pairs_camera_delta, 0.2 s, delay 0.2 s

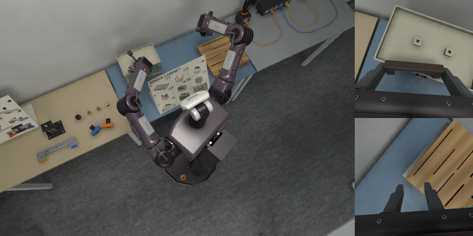R 188 -581 1591, 9 -5 99, 95 31 -7, 38. L -269 -342 1520, -29 -17 94, 80 -58 14, 105. Base. Camera 2406, 2 -27 -96

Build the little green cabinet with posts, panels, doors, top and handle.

R: position x=+0 y=+0 z=+0 | L: position x=+1 y=-47 z=+21 rotation rx=+12.2 ry=-5.9 rz=+10.5 grip=-15 | base forward=+0 left=+0 turn_left=+0.0
